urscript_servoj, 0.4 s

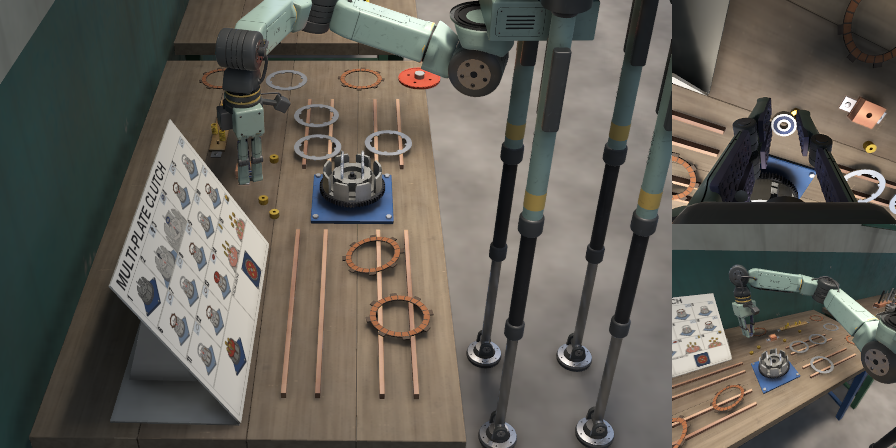R joints 17 105 -80 91 -76 99 -124, 683 272 101, 2 0 -100, 36 -93 1, 25. Torso joints 583. Base. Camera 490 1706 1052, 2 -80 -60, -100 -1 -1
servoj([0.2901, 1.8271, -1.3937, 1.5939, -1.3230, 1.7321, -2.1638])
rq_move(203)
set_torso([0.583])
set_base([0.000, 0.000, 0.0000])

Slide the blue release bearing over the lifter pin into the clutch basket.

servoj([0.3855, 1.8392, -1.2211, 1.9442, -1.1825, 1.7843, -2.2695])
rq_move(223)
set_base([0.000, 0.000, -0.0001])
